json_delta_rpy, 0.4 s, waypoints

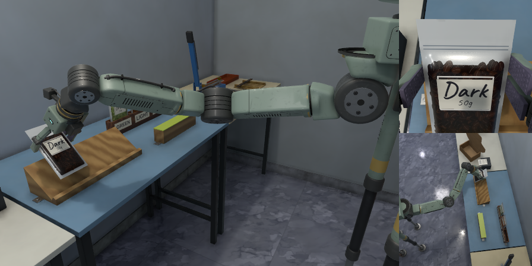R 996 204 145, 68 -14 -72, -21 -98 -1, 88. Base. Camera 377 769 484, 29 -87 -40, -95 -32 0

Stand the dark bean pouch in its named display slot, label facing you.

{"arm": {"position": {"x": 3.1, "y": -72.7, "z": 30.0}, "rotation": {"roll": -1.7, "pitch": -8.0, "yaw": 0.1}, "grip": 0.69}, "base": {"forward": 0.0, "left": -0.1, "turn_left": 0.0}}
